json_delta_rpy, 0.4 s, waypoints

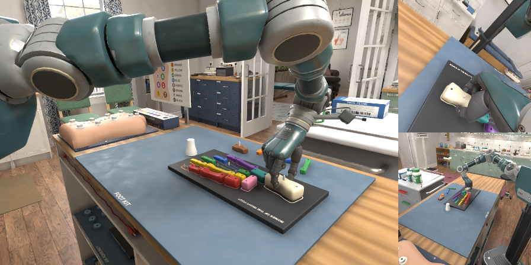R 204 -580 56, 1 0 -100, -52 85 0, 22, tips 15 20 124, 15 70 126, 6 45 63, -10 42 56, -22 42 51. Base. Camera -339 -373 362, 95 0 -30, -1 -100 -4

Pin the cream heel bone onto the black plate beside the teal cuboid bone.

{"arm": {"position": {"x": -0.4, "y": -0.2, "z": -1.9}, "grip": 0.09, "thumb": {"thumb_x": 0.0, "thumb_y": 1.0, "thumb_z": 0.0}, "index": {"index_x": 0.0, "index_y": -1.0, "index_z": 0.0}, "middle": {"middle_x": 0.0, "middle_y": 0.1, "middle_z": 0.0}, "ring": {"ring_x": -0.5, "ring_y": -0.5, "ring_z": 0.5}, "little": {"little_x": 0.6, "little_y": -0.9, "little_z": 0.6}}}
